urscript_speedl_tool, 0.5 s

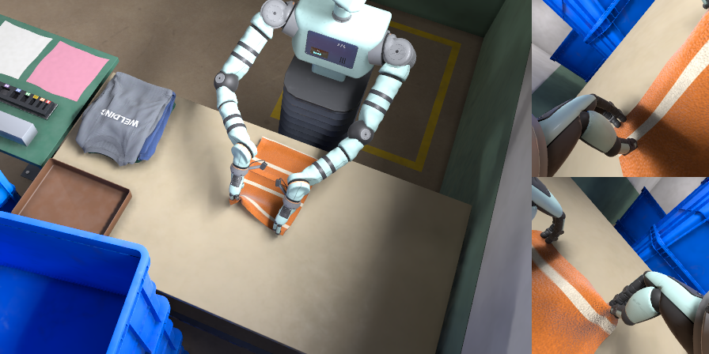R -23 1798 875, 0 100 0, -38 1 -93, 0, tips 13 36 103, 18 42 105, 4 33 102. L 141 1853 789, 0 100 1, 45 -1 89, 30, tips 13 -18 105, 18 -61 105, 3 -61 105. Base. Camera 2671, 4 88 47, 100 -5 0

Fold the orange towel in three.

speedl(in_tool([0.000, 0.000, 0.000, 0.00, 0.00, 0.00]), a=5) # right
rq_move(255) # right
set_thumb([0.000, 0.000, 0.000]) # right
set_index([0.000, 0.000, 0.000]) # right
set_middle([0.000, 0.000, 0.000]) # right
speedl(in_tool([0.001, 0.000, 0.012, 0.00, 0.00, 0.00]), a=5) # left
rq_move(159) # left
set_thumb([0.000, 0.000, 0.000]) # left
set_index([0.000, 0.000, 0.000]) # left
set_middle([0.000, 0.000, 0.000]) # left
set_base([0.000, 0.000, 0.000])
